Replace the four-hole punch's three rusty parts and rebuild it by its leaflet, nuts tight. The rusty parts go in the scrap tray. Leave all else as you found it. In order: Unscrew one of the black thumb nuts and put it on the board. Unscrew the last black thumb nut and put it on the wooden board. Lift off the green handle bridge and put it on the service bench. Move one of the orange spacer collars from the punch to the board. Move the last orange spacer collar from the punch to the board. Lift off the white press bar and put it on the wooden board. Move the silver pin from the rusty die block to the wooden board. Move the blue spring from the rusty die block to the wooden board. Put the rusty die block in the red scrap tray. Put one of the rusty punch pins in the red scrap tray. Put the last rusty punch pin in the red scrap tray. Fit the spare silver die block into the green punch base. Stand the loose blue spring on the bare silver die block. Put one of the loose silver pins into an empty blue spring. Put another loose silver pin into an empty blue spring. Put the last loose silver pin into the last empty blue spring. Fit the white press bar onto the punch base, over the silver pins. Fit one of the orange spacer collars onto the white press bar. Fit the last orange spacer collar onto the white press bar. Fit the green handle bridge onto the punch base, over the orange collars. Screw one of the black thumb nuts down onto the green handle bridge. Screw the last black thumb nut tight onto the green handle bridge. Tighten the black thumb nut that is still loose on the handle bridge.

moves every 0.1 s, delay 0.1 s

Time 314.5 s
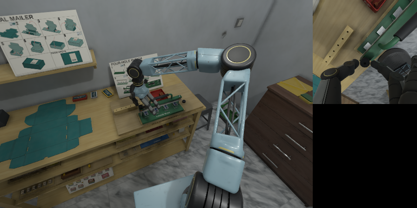C545 R473670415500600500587500451028t500473676i530624657m500524678r470625657e578571376

Rt500505500m500495500
Rt500501500m500498500
Rt500504498i500497503m500492497r500497503
Rt500508497i500493506m500487495r500493506
Rt500509496i500493506m500485494r500493506
R500499500500503500500t500510497i500492506m500485495r500492506
R500499500500507500500t500509497i500492506r500492506
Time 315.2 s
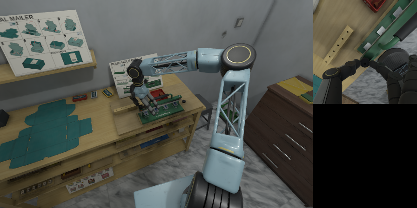C545 R473670415500600500587500451023t500476675i530618662m500522678r470619662e578571376

R499499500500520500500i500492506r500492506
R500500500500534500500i500492505r500492505e492485494
R500500499500542500500i500492505r500492505
R500499500499544500500i500492505r500492505
R499499500499544500500i500492505r500492505e489482492
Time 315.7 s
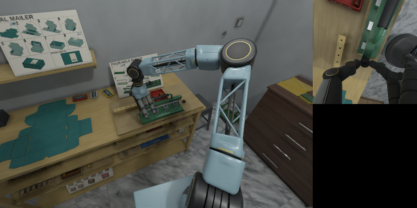C545 R473670415500600501548500412022t500476675i530606670m500522678r470607670e573562373

R500500500500543500500i500493504r500492505
R500500500500543500500
R499500499500544500500e488482490
R500500500500544501500
R500500500499544501500i500498500r500500499
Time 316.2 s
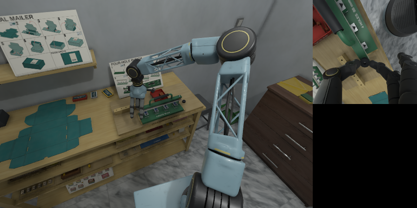C545 R473670415500600500467501406022t500476675i530599675m500522678r470598675e567552367

R500500499499545500500e484482490
R500500500499546500500
R500500499500546500500i500498501r500497501
R500500499500546500500e483484488
R500500499500545500500
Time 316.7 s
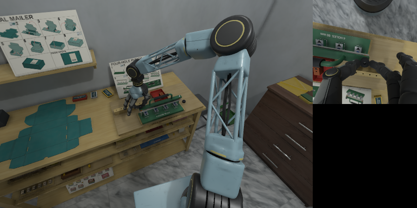C545 R473670415501600500406501465022t500476675i530596675m500521678r470597675e557542361

R500500500499545501500
R500500499499546500500
R500500499500546500500e482488489
R500501499500546500500
R500501499500547501500
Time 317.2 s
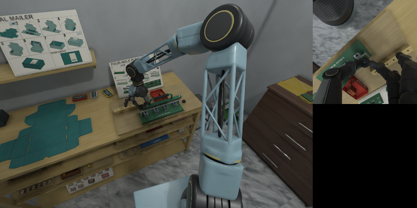C545 R473670415500600500413500550022t500476675i530595676m500522678r470595676e547535355

R500501499500548500500
R500500499500548500500e481491490
R500501499500548500500
R500501499500548501500
R499501499500548500500
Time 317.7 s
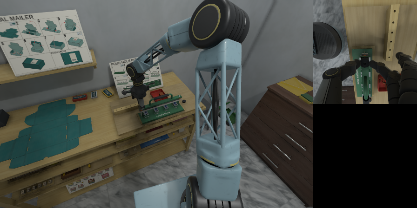C545 R473670415500600500488500599022t500476675i530595676m500522678r470595676e535530348

R499501499499548500500
R499501499500538500500e488496494
R500501499500519500500
hold
hold
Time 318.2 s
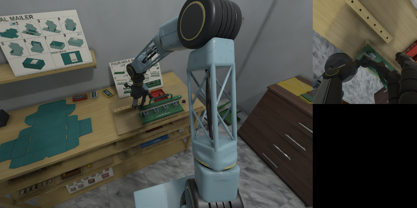C545 R473670415500600500549500587022t500476675i530595676m500522678r470595676e530528346

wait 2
Rt500505499m500492498
Rt500501500m500499500
Rt500499500m500501500
hold
R499501500t500498500
Rm500500499
R500500500t500496500m500503500
hold
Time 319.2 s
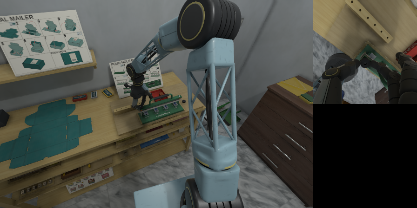C545 R473671415500600500549500587029t500473675i530595676m500526678r470595676e530528346

Rt500498500
Rt500499500i500512494r500512494
R500500500500499500500t500499500i500519489r500520489
R500500500500496500500i500520488r500520488
R500500500500486500500i500516489r500516489
R500500500500469500500i500513490r500512491
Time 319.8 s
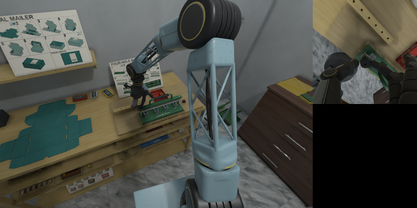C545 R473671415500600500540500592033t500471675i530615664m500527678r470615664e531528346

R501500500501456500500r500509493
R501500500500452500500
R500500500500452500500i500503498
R500500501500452500500e522510512
R500500500500452500500
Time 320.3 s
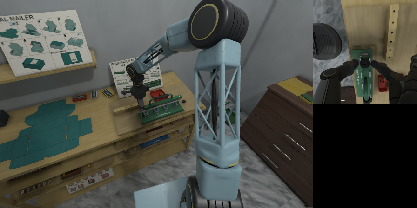C545 R473670415500600500454500589033t500471675i530625657m500527678r470624657e541532352

R501500500500452500500
R500500500500453500500e520511512
R500500500500454500500
R500500500500454500500e520514512
R500500499500454500500
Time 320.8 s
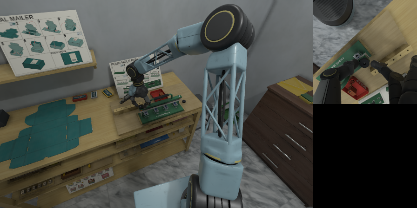C545 R473670415500600500402500518033t500471675i530625657m500527678r470624657e552538358

R500500500500454500500
R500500500501455500500e519516513
R500500500501455500500
R501500500500454499500
R500500500500454499500e517519512
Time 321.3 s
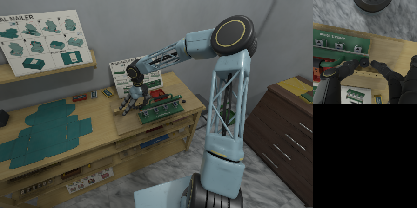C545 R473670415500600500424500435033t500471675i530625657m500527678r470624657e562547365

R500500500500455500500
R500500500500456500500
R500500500501456500500e515519511
R500501500501457500500
R501501500500457500500
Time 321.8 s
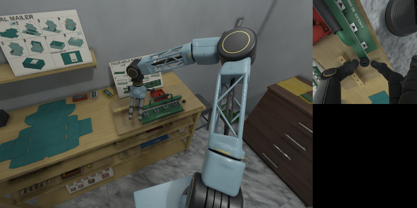C545 R473671415500600500499500400033t500471675i530625657m500527678r470624657e571558370

R500500500500457500500e512521510
R499500500501458500500
R500500500501458500500e510520509
R500500500500458499500
R500500500500460500500
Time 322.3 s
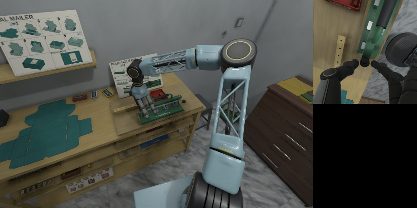C545 R473670415500600500573500432033t500471675i530625657m500527678r470624657e577569375

R499500500500473500500
R500500499500490500500e502507503
hold
hold
Rm500499500
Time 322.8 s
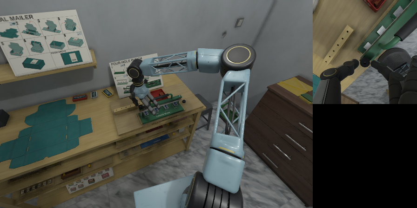C545 R473670415500600500587500451033t500471675i530625657m500527678r470624657e578572377

Rt500504501m500495500
Rt500504500
Rt500504500m500495500
Rt500505500m500499500
Rt500505500
Rt500501500m500497499
Rt500503498i500498502m500491497r500499501
Rt500506497i500494505m500485495r500495504
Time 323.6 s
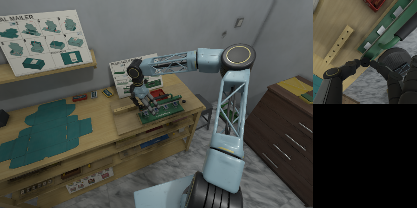C545 R473670415500600500587500451025t500475676i530625657m500524678r470624657e578572377

Rt500509497i500493506m500483494r500491508
Ri500492506
R500499500500502500500i500492506r500492506
R500499500500506500500i500492506r500492506
R500500500500519500500i500492505r500492506
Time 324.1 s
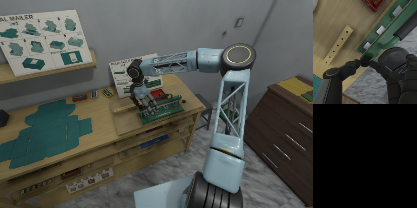C545 R473670415500600500585500447022t500476676i530613666m500522678r470613667e578571376

R500500500500533500500i500492505r500492505e493485494
R500500500500541500500i500492505r500496502
R500500500500543500500i500492505r500499500e489482492
R500500500499544500500i500492505r500497502
R500500500499544500500i500495503m500485495r500494503
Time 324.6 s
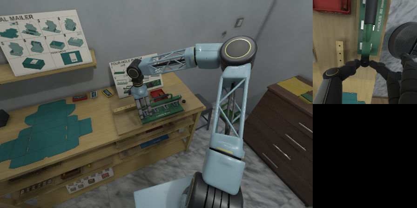C545 R473670415500600500527500404022t500476676i530601674m500522678r470606671e573561372

R500500500500543500500e487481491
R500500500500543500500
R500500500499544500500t500509497r500496502
R500500500499545500500e486483491
R500500500500545500500
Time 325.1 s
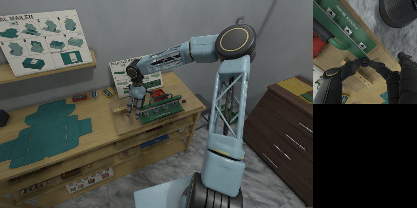C545 R473670415501600500445500416022t500476676i530599675m500521678r470598675e565551367

R501500499500545500500
R500500499500546500500e484483489
R500501499499546501500
R500501499499545501500
R500500499500545500500
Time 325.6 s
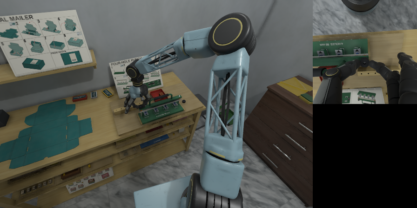C545 R473671415500600500401500488022t500476676i530599675m500521678r470597676e555542361

R500501499500546500500e482486488
R500501499499546501500
R500501499499546501500
R499501498500547500500
R499501498500548500500e481489489
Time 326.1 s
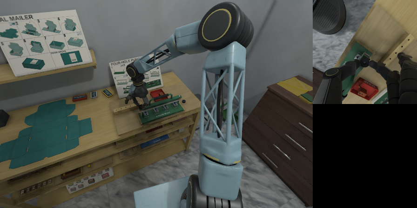C545 R473671415500600500429500570022t500476675i530599675m500521678r470597676e544534354

R499501499500548500500
R499501499499548500500
R499501499500548500500
R499501499500548501500e483493489
R499501499500548501500
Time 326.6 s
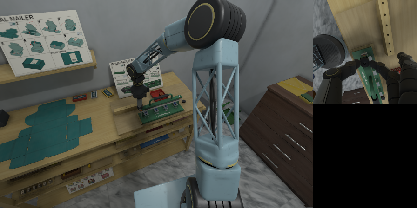C545 R473670415500600500514500599022t500476675i530599675m500522678r470597676e534529348

R499501499500540500500
R498501499500521500500
hold
hold
hold
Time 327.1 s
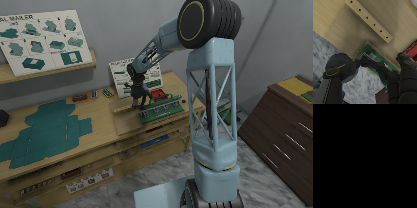C545 R473670415499600500549500587022t500476675i530599675m500522678r470597676e530528345

Rt500505498m500491497r500499500
Rt500501500m500498500r500499500
Rt500499500m500501500r500501500
Rr500501500
Rt500499500
Rt500498500m500500499
Rt500495500m500503500
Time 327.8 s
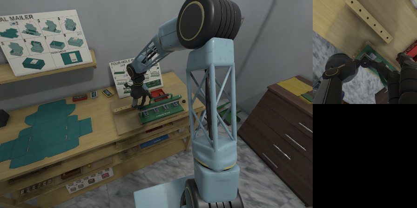C545 R473671415499600500549500587026t500475676i530599675m500524679r470597676e530528345

Rm500504500
Rt500498500m500503500
Rt500499500i500509494r500510494
R500500500500499500500i500515491r500516491
R500500500500496500500i500520487r500516490
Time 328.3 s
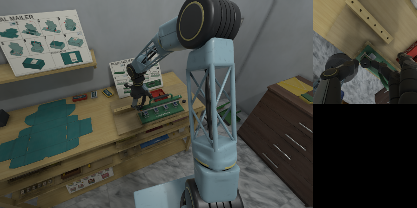C545 R473671415499600500548500588033t500471676i530603673m500528678r470601674e530528346

R500500500500488500500i500515489r500515490
R500500500500471500500r500511491e513504507
R501500500500457500500t500499500i500505496r500512490
R501500500500452500500i500507494
R500500500500452500500r500505496e520508512
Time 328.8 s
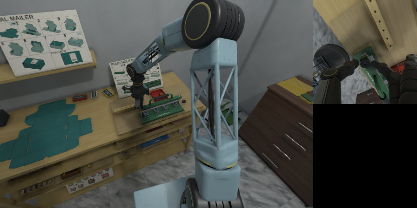C545 R473671415499600500500500600034t500471676i530618663m500528678r470620661e536530349

R500499500501452500500r500504496
R501500500501452500500r500502498e521510512
R500500499500452499500
R500500500500453499500
R500500501500453500500i500501499e520514513
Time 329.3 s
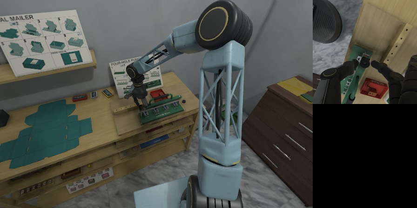C545 R473671415500600500420500560034t500470676i530624658m500528678r470624657e547536355

R500500500500454500500
R501500500500455500500
R499500499500454500500i500502498e520516513
R500500500500454500500
R501501501500455500500
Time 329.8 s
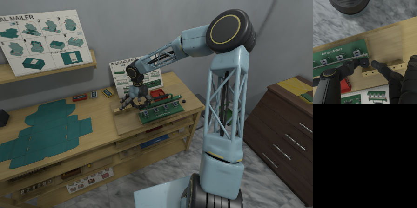C545 R473671415500600500403500475034t500470676i530623659m500528678r470624657e558544362

R500500500501455500500e518518512
R500500500501454500500
R501500501500455500500
R499500500500456499500e514520512
R500500500501456499500
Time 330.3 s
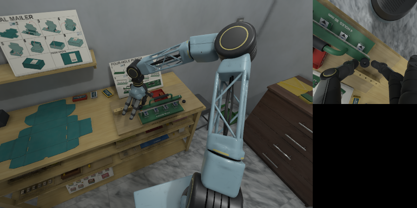C545 R473671415500600500457500410034t500470676i530623659m500528678r470624657e568554369

R500501500501456500500
R500500500500457500500e513520510
R500500500500457500500
R500500500500457500500
R500500499501458500500e510520509
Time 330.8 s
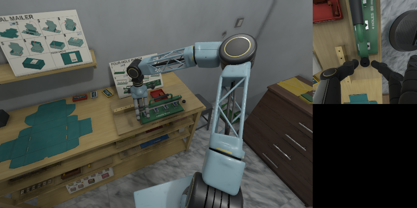C545 R473671415500600500539500408034t500470676i530623659m500528678r470624657e575564373

R500500500501459500500
R500501500500459500500
R499500500500471500500e505514506
R500500500500489499500
hold
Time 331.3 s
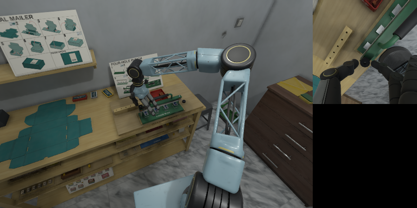C545 R473671415500600500587500451034t500470676i530623659m500528678r470624657e578572377

R500500499500500500500
hold
R500500500i500502498m500499500
Rt500504500m500495500
Rt500505500
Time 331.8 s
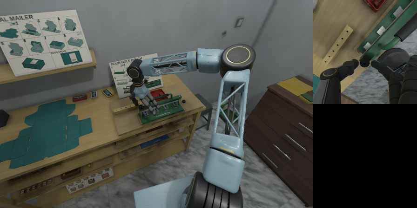C545 R473671415500600500588500452034t500470676i530622659m500528678r470624657e578572377

Rm500495500
Rt500505500m500494500
Rt500505500m500499500
Rt500501500m500497499
Rt500503499i500501499m500492497r500498502
Rt500507497i500497502m500486495r500493506
Rt500509496i500493506m500484494
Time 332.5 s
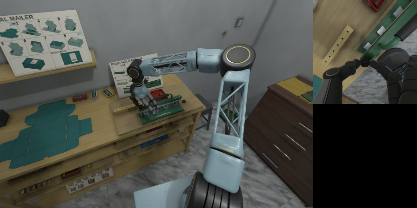C545 R473671415500600500587500452024t500475676i530621660m500523678r470624658e578572377

Ri500492506r500492506
R500499500500502500500t500509497i500494504m500484495r500492506
R500499500500506500500i500495503r500492506
R500499500500518500500i500493504r500492505
R500500500500532500500i500492505r500492505e494487495
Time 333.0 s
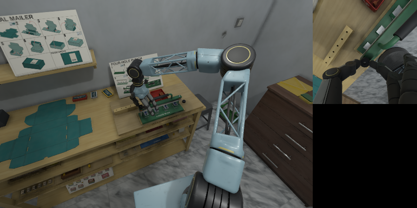C545 R473671415500600500583500445022t500476675i530610669m500522678r470612667e577570376

R500500500500540500500i500492505r500492505
R500500500500542500500i500493504r500492505
R500500500500542500500e490482492
R500500500500543500500
R500500500499543500500i500498501r500498501
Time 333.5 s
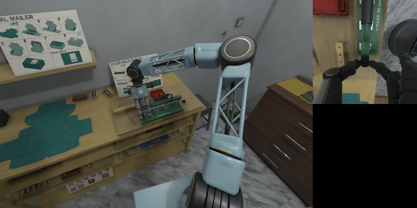C545 R473671415500600500522500402022t500476675i530600674m500521678r470601674e572560372

R500500500499543500500e488482491
R500500500500544500500
R500500500500544500500e487482490
R500500499500545500500
R501500500499546501500
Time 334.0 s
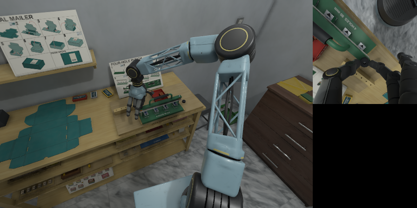C545 R473671415501600500442501419022t500476675i530599675m500521678r470599675e564550366

R500500499499546501500e485484489
R500500499500546500500
R500500499500545500500
R500501499499545500500e483486490
R500501499499546500500
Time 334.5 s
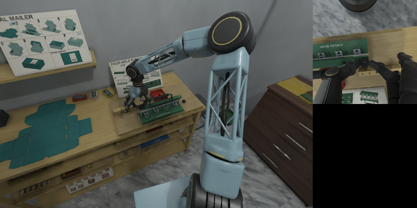C545 R473671415500600500400500494022t500476675i530599675m500521678r470599675e554540360

R500501499500546500500e483487489
R500500498500546500500
R500501499499547501500
R499501499499548501500
R500501498500548500500e481490489
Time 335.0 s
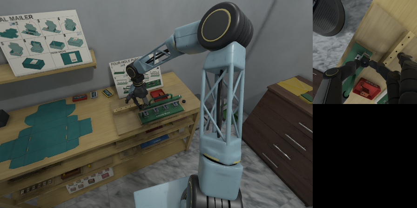C545 R473671415500600499433500574022t500476675i530599675m500521678r470599675e543534353

R499501498500548500500
R499501499500548500500
R499501499500548500500
R499501499500548500500e482494490
R499501499500543500500
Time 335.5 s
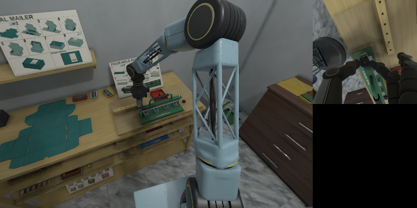C545 R473671415500600500519500598022t500476675i530599675m500521678r470599675e533529347

R499501499500525500500
hold
R499501499500500500500
hold
Rt500506498i500499500m500489496r500499500
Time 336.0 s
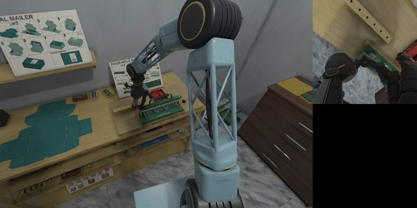C545 R473671415500600500549500587023t500476675i530598675m500523679r470598675e530528346

R499502499t500502499m500497499r500499500
Rt500499500i500501500m500501500r500501500
Ri500501500r500501500
Rt500498500
Rm500500499
Rt500496500m500502500
R500498500t500493500i500509494m500507499r500509494
R500493500t500492500i500514491m500510499r500517489
